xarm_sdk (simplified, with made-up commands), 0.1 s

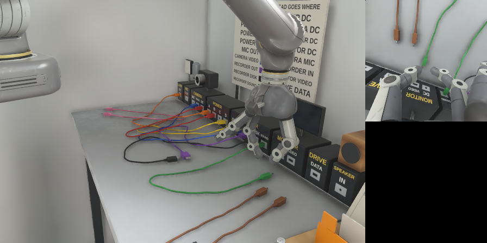R 511 -425 930, 0 1 -100, -8 100 1, 20, tips 0 -22 176, 30 125 157, 0 21 178, -30 125 157. Base. Camera -112 -824 1267, 62 71 -34, 75 -66 0
arm.set_servo_cartesian([511.0, -425.4, 930.2, 179.3, 0.3, -175.6])
arm.set_gripper_position(110)
arm.move_thumb(0.0, -22.4, 176.2)
arm.move_index(30.3, 124.7, 157.0)
arm.move_middle(0.0, 20.7, 178.4)
arm.move_ring(-30.3, 124.6, 157.0)
base.move(0.0, 0.0, 0.0)

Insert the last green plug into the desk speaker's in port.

arm.set_servo_cartesian([508.6, -426.0, 922.1, 178.9, -0.1, -176.4])
arm.set_gripper_position(112)
arm.move_thumb(0.0, -22.5, 176.1)
arm.move_index(30.3, 125.0, 156.9)
arm.move_middle(0.0, 20.8, 178.3)
arm.move_ring(-30.3, 124.5, 157.2)
